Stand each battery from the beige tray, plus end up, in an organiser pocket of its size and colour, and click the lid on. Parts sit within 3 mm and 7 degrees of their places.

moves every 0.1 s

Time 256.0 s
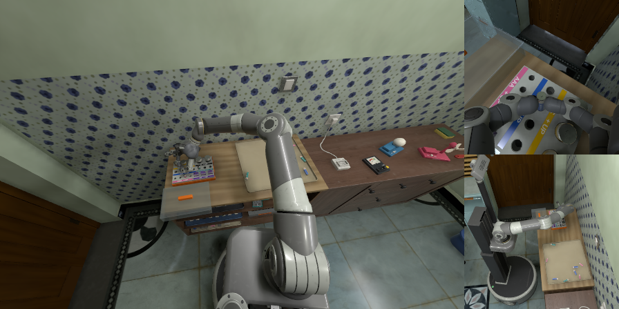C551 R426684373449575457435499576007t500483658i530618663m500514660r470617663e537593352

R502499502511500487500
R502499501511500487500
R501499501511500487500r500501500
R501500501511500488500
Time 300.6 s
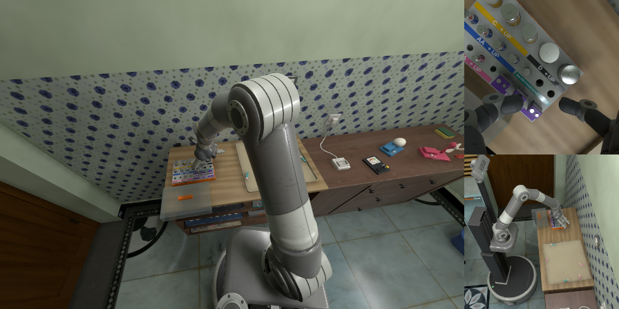C551 R463677377486598513561498579048t500463659i530623659m500534660r470622659e513542309

R548501506500518499500
R548501506500518499500
R548501507500519499500
R548501507501519499500
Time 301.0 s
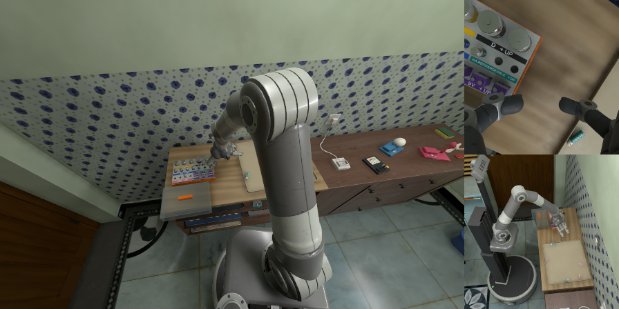C551 R487678381492598517583498556048t500463658i530623659m500534660r470622659e518539306

R547501506501518499500
R547501506500518500500
R548501507500519500500
R548502507500519499500
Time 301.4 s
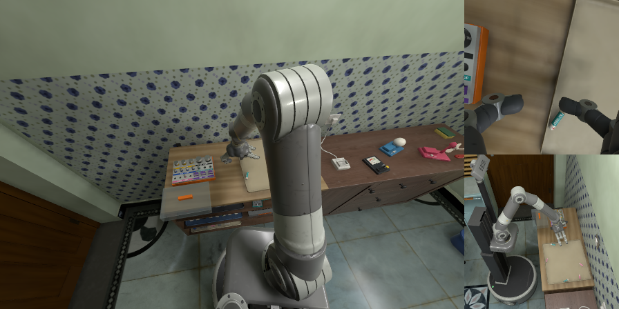C551 R508678384497598519596498529048t500463658i530623659m500534660r470622659e522537305

R547502506500518499500
R548502506501518499500
R548503507501519499500
R548503507500519499500
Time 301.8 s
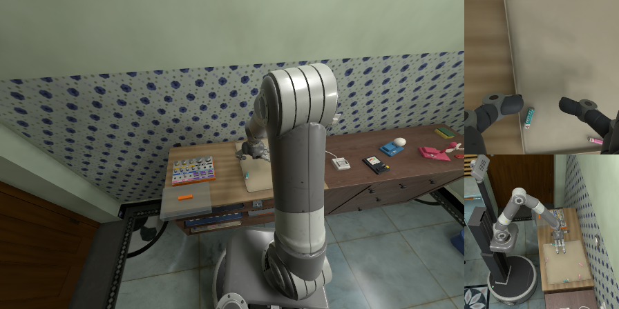C551 R527679386502598520600497505048t500463658i530623659m500534660r470622659e525537307

R547503507500519499500
R547503506500519499500
R547503506500518499500
R547504507500518499500
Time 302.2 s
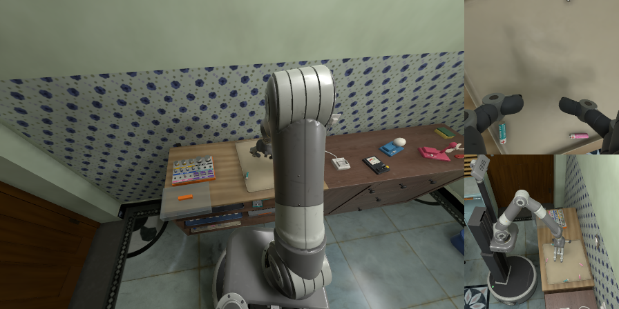C551 R551681390509598517596496473048t500463658i530623659m500534660r470622659e528540312

R547504507500519499500
R548503507500519498500e509509515
R547504507500518499500e510510516
R548504507500518499500e509512517
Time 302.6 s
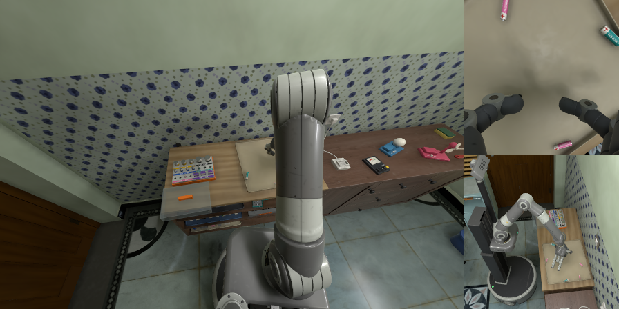C551 R572683393514598513584495446048t500463658i530623659m500534660r470622659e532544319

R547504507501518499500
R547504507501519499500
R548504507500519499500
R548504507500519499500
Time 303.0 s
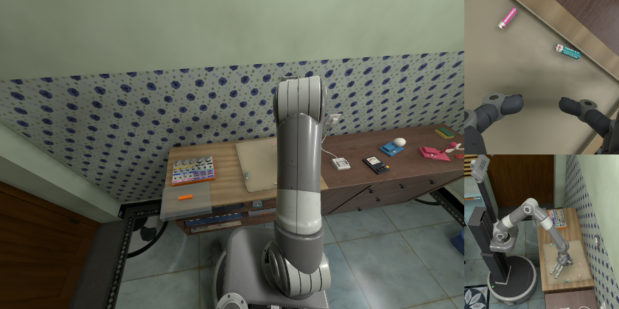C551 R593685396519598509565494424048t500463658i530623659m500534660r470622659e537551327

R547504507500518499500
R545504507500517499500
R537507506500514499500
R523511503500509499500
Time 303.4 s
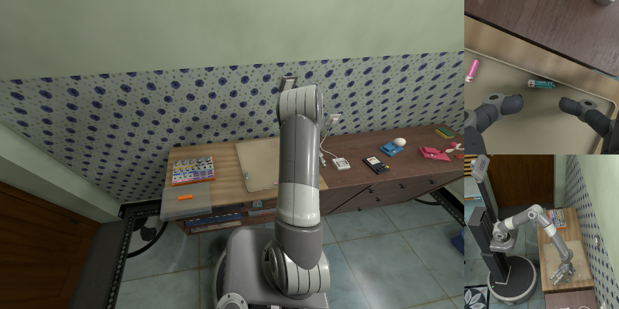C551 R609687398521598504547494412048t500463658i530623659m500534660r470622659e543560335

R511510501500504499500
hold
hold
R499500500501500500500
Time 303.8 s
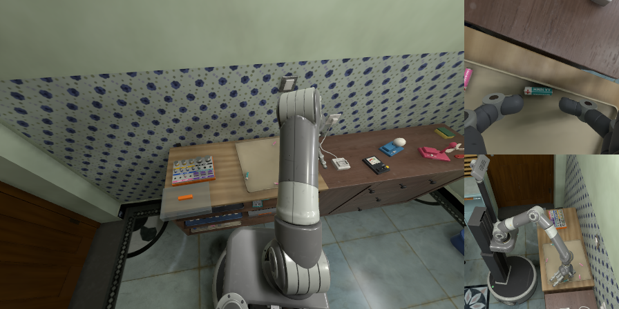C551 R612689398521598503543493410048t500463658i530623659m500534660r470622659e544563337

hold
hold
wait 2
R499500500
hold
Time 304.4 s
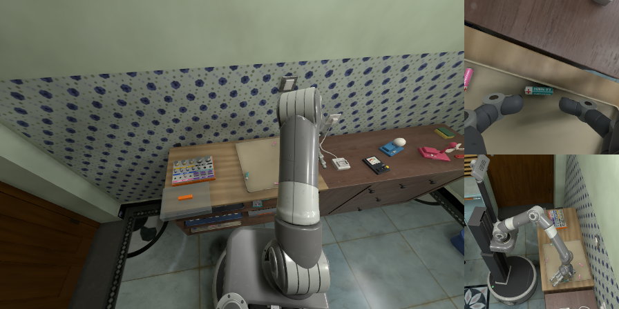C551 R612689398521598504543494410048t500463658i530623659m500534660r470622659e544563337

hold
hold
R500507500
R500514501
R500515501
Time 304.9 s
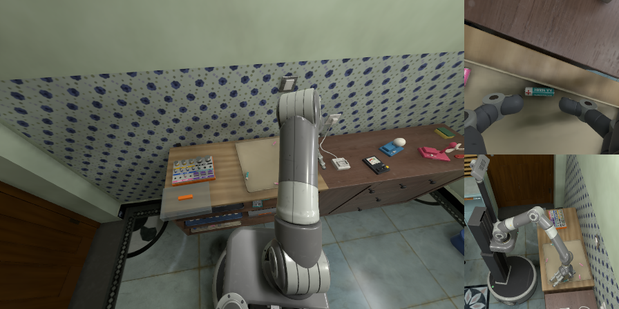C551 R612692399521598503543494410048t500463658i530623659m500534660r470622659e545564338

R500511500
R500508500500500500500
R499507500
hold
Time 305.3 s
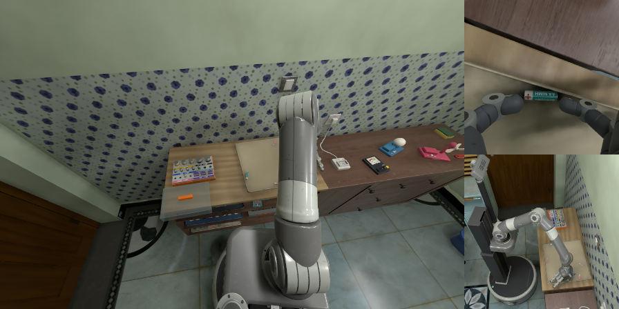C551 R612697399521598503543494410048t500463658i530623659m500534660r470622659e545567340

R500501500
Rt500504500i500502498m500496500r500502498
Rt500505500
Rt500504500m500495500
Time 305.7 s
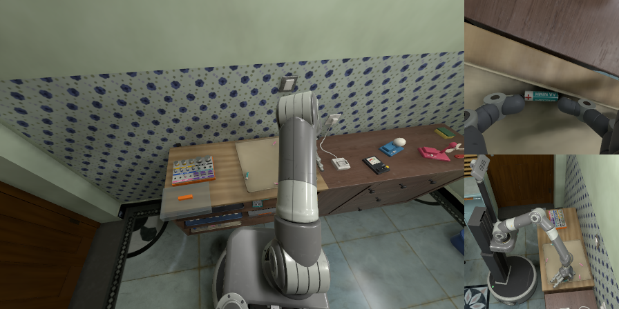C551 R612697399521598503543494410043t500465658i530622659m500532660r470621660e545567340

Rt500505500m500495500r500503497
Rt500501500m500499500
Rt500502499i500501499m500497498r500502498
Ri500499501m500496498r500499500
Rt500503499i500497502r500498501
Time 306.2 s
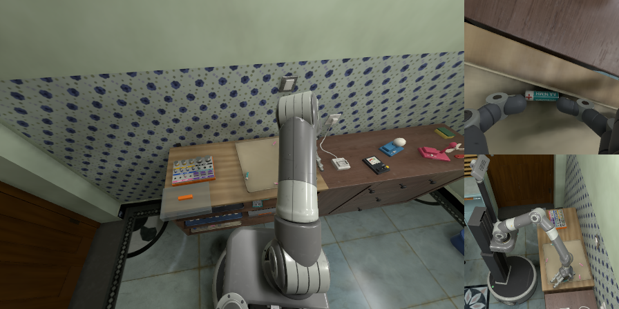C551 R612697399521598503543494410040t500467658i530621661m500531660r470619662e545567340

Ri500497502r500499501
hold
Ri500494504r500502498
R499500499i500493505
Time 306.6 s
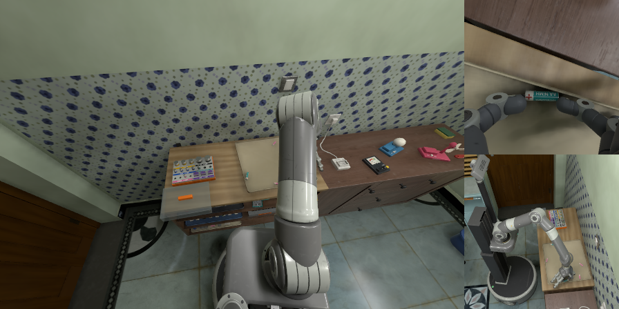C551 R612697399521598503543494410040t500467658i530617663m500531660r470617664e545567340

R493500498
R488499497r500497502
R487499497r500495503
R490500497
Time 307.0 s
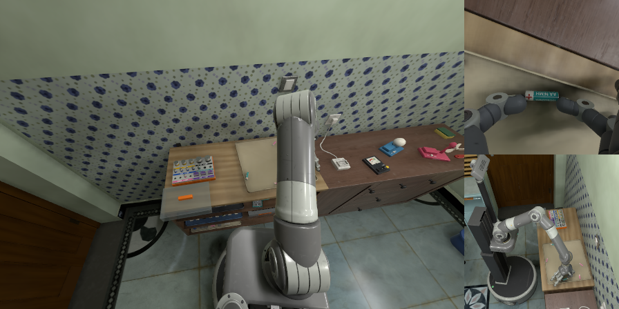C551 R608697398521598503543494410040t500467658i530611667m500531660r470615665e543565339

R495501498
R498500499
hold
hold
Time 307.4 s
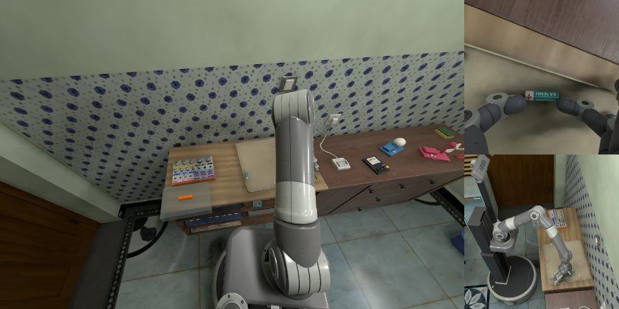C551 R606697397521598503543494410040t500467658i530611667m500531660r470611667e541565339

Rt500502499m500497499r500499501
Rt500501500m500499500r500500501
Rt500499500m500501500r500500499
Rt500497500m500502500r500500499
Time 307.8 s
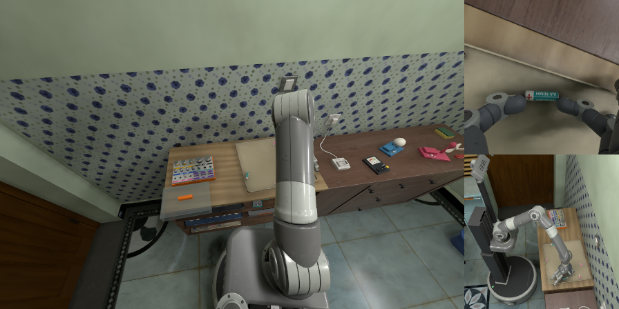C551 R606697397521598503543494410041t500467658i530611667m500531661r470610668e541565339

Rt500496500m500504500r500500499
Ri500505497r500506496
Ri500509493r500507495
Ri500510492r500508495
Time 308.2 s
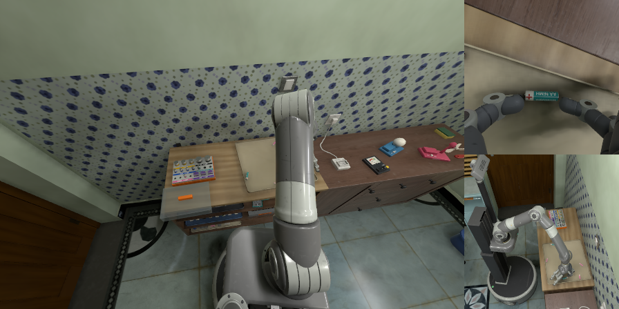C551 R606697397521598503543494410047t500464658i530616665m500534661r470615664e541565339

R500498500i500508493r500507495
R500490500r500506495
R500481500500498501500i500503497r500504496
R501481501498493502500
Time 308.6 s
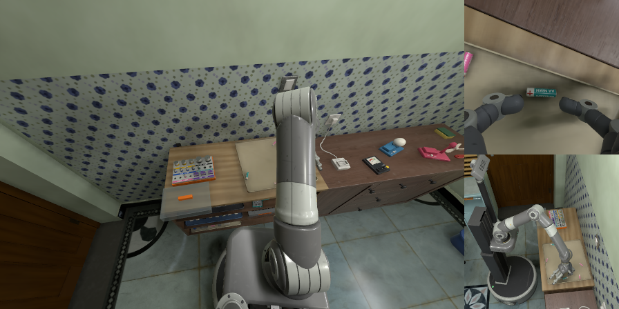C551 R606692397521598504544494411048t500463658i530623658m500535661r470623658e541562337

R501488501496488504500t500503500m500496500r500502499
R501494502496485505500t500511500m500488500
R501497502496484506500i500501500
R501498501495484506500t500511499m500487499e522500498
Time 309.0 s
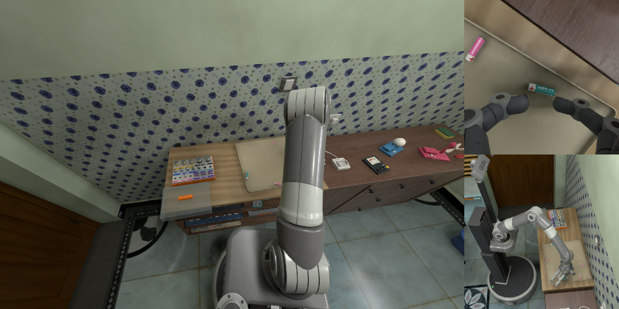C551 R606689398512599501565492425029t500472658i530625656m500524661r470625657e548561335

R501499502495484505500t500509499m500494499
R501499502495484504500t500500499m500499499
R500499501494484504500t500498499i500498501m500497498r500499501
R500500502494484504500t500499500i500499500m500498500r500500499
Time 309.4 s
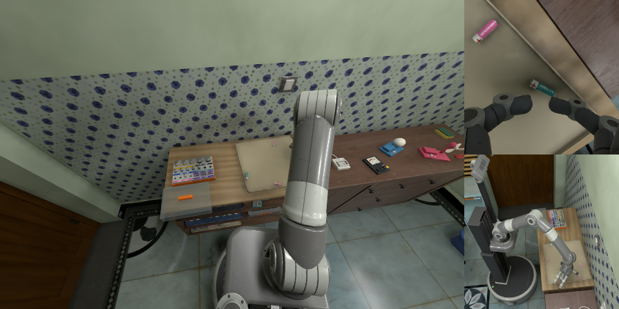C551 R607688398507600494582491444021t500475657i530623658m500519659r470624657e555562336

R501500502494484503500t500504501i500501499
R501499502494484503500t500502500m500501501r500501499
R500499502493484503500t500503499i500499501m500497499r500502498
R500500502493484502500t500503500i500499501m500499500r500504496
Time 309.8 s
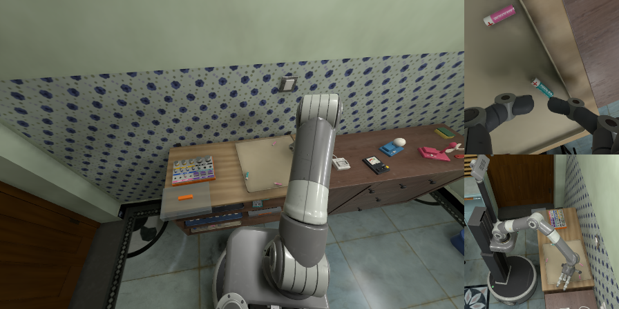C551 R607688399505599486594491467017t500478658i530624657m500518659r470621661e558566338

R500499502493484501500t500502499i500499501m500497499r500503497
R499499501493484501500t500504499i500494505m500494498r500500499
R499499502493484501500t500501500i500501500m500501501r500503497
R500500502493484500500r500503497
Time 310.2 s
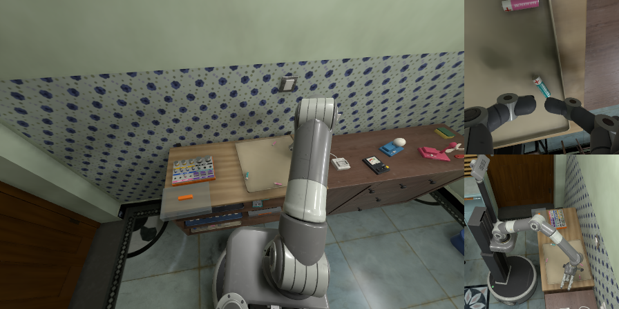C551 R607688400508597477599490492012t500480657i530622659m500515659r470618663e559571341

R500500502493484499500r500507494
R499499502493484499500
R499499502493485499500
R499500502494485498500r500504496
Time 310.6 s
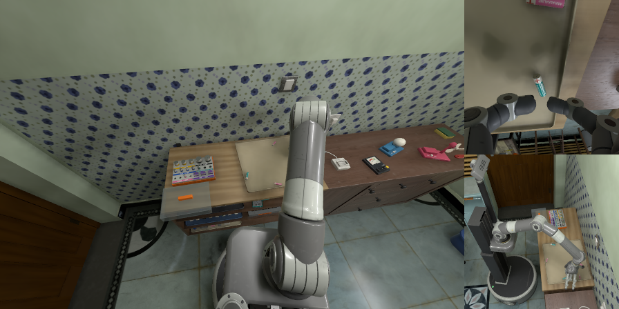C551 R607687400516594470598489518014t500480658i530624657m500518660r470623659e557575343

R499500501494484498500r500502498
R499499501494484498500r500502498
R499500502494486497500r500504497
R499506501496491497500
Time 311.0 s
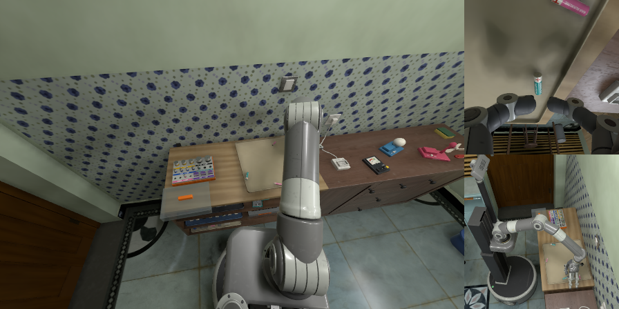C551 R606688401527590467591488540014t500480657i530624657m500518660r470624658e553577345

R499510501498495499500r500502498
R501508500499498500500
hold
hold
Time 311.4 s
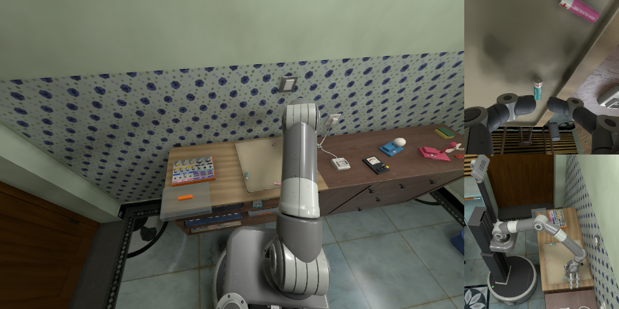C551 R607690401528590466590488543014t500480658i530624657m500518660r470625657e553579346

hold
R499507499
R499514499
R499515500
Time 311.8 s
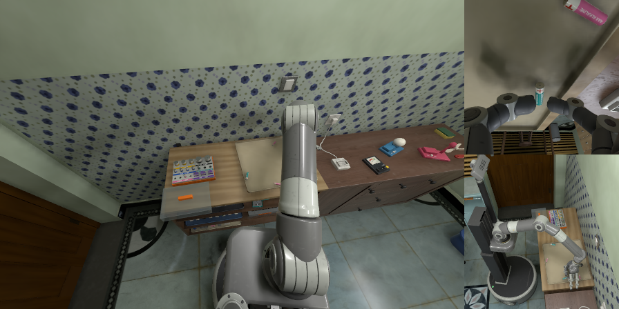C551 R606694401528590466590488543014t500480658i530624657m500518660r470625657e553580347

R500511501
R500508500
R500506500
R499504500
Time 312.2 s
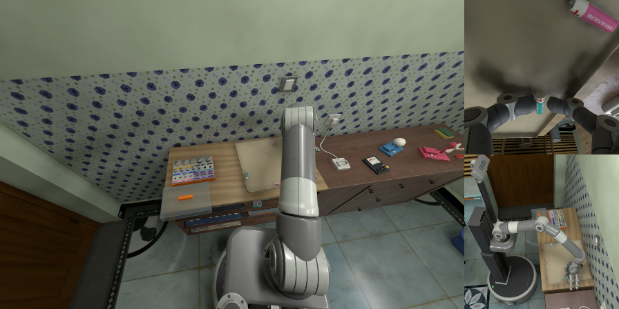C551 R606698401528590466590488543014t500480658i530624657m500518660r470625657e553583348

hold
hold
Rt500504500m500496500
Rt500505500m500495500
Rm500495500
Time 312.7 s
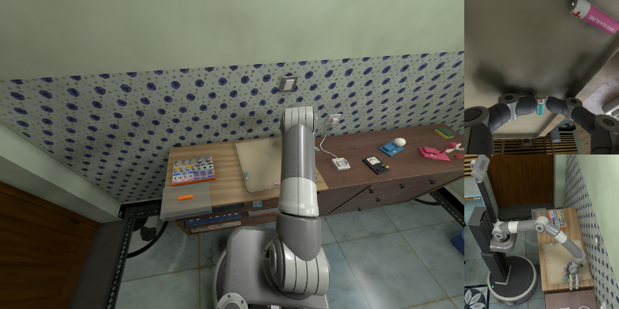C551 R606698401528590466590488543011t500482658i530624657m500516660r470625657e553583348

Rt500504500m500495500
Rt500499500m500499499
Rt500500499i500497503m500498498r500496503
Ri500495505r500494505
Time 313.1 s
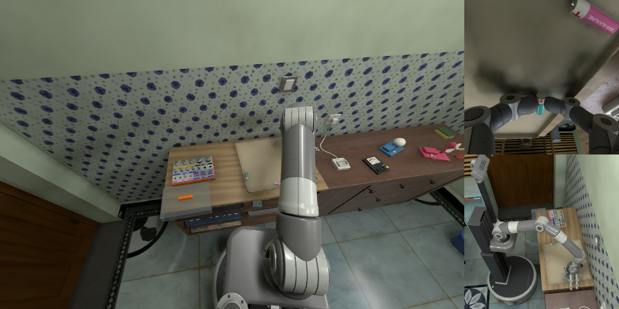C551 R606698401528590467590488543007t500483658i530624657m500513661r470625657e553583348

Rt500502499i500494505m500497499r500493505
Rr500495504
Ri500498501
Ri500497502r500498502
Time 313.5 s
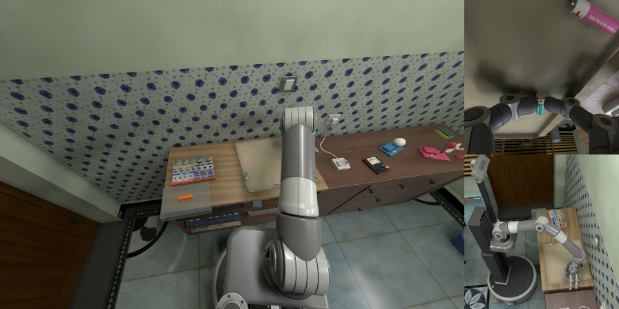C551 R606698401528590467590488543007t500483658i530618662m500513660r470617663e553583348

Rm500496499r500498502
R500499500t500503499i500495504m500496498r500495503
R499497499i500493505r500493504
R493490498502501501500i500493505r500493505
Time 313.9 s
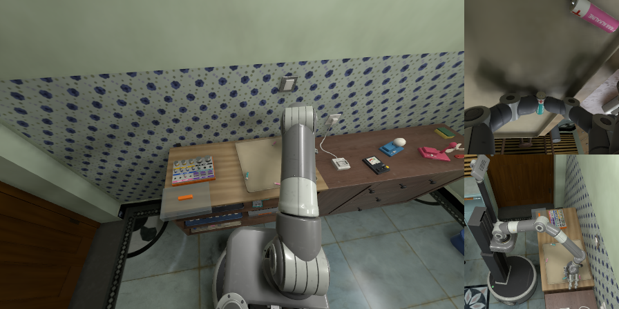C551 R605697401528590467590488542007t500483658i530612667m500513660r470611667e553582347

R484483498504502502500t500503498i500494504
R470480496507504503500i500496503r500496503
R458483494509506505500
R452485492510506506500
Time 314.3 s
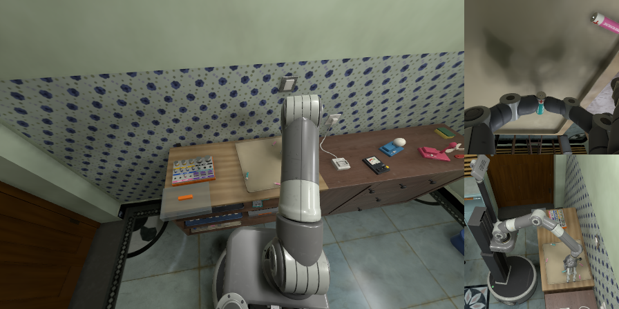C551 R593690399522594474593488536007t500483658i530607670m500513661r470607670e548569341

R452486492511507505500
R451486493511507505500
R451486492511507505500
R452486492511507505500
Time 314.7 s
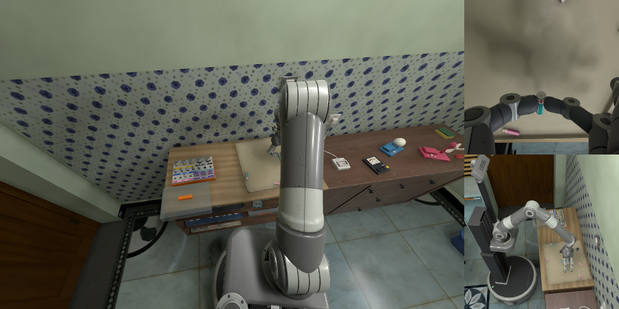C551 R569683396512599491597490523007t500483658i530607671m500513661r470606670e541554330

R451487492512507504500e489472471
R451488493512507504500e488475471
R451489492512507504500
R450490492512507503500
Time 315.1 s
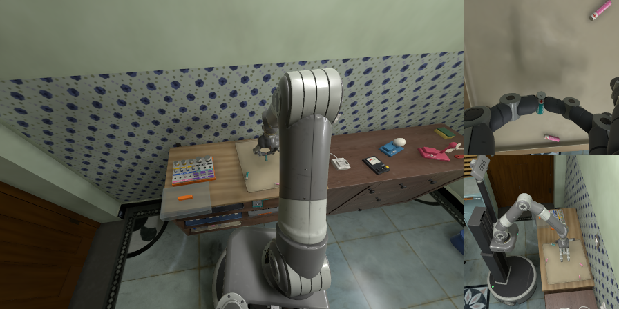C551 R547678393507599509599492510007t500483658i530607671m500513661r470606670e535542317

R450491492512507503500
R451493492512507503500
R452494493512507502500
R456495493511507501500e476493479
